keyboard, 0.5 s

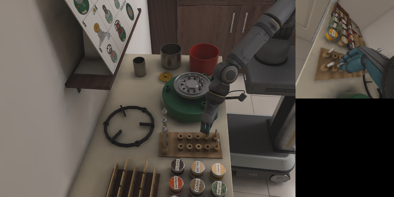R 156 708 515, -1 100 0, -62 -1 -78, 1, tips 13 32 104, 20 48 105, 6 43 105. Base. Camera 775, -6 71 70, 100 9 0

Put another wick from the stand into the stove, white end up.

> a1 r28 w4 q1 x1 thumb 0 2 0 index 0 -3 -1 middle 0 -2 0
